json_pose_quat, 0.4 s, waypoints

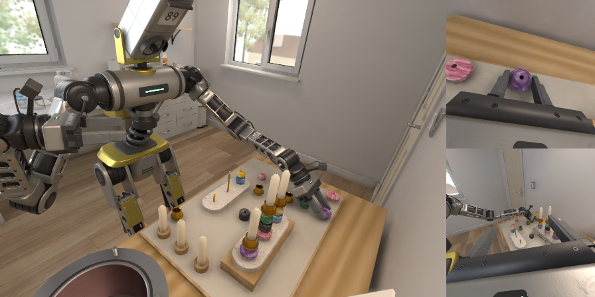R 327 -250 1161, 43 90 -7, 90 -42 13, 110. L 710 218 851, 77 0 -63, 0 -100 0, 45. Base. Camera 782 -468 1372, -53 70 -47, 77 63 7
{"right": {"position": [0.327, -0.250, 1.161], "rotation": [0.325, -0.591, -0.431, -0.599], "gripper": 0.110}, "left": {"position": [0.710, 0.218, 0.851], "rotation": [0.001, -0.904, 0.002, -0.428], "gripper": 0.045}, "base": [0.000, 0.000, 0.000]}

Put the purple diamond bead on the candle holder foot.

{"left": {"position": [0.697, 0.209, 0.875], "rotation": [-0.002, -0.904, 0.001, -0.427], "gripper": 0.035}}
